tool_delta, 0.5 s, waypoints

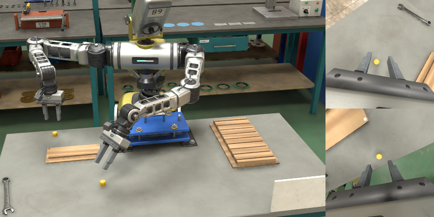R -476 908 1696, 0 100 0, -100 0 10, 44. L -217 904 1336, -50 77 -41, -64 0 77, 44. Base. Camera 1002, 0 45 89, 100 -1 0

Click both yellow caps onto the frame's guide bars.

R500499580501500499500 L449500561
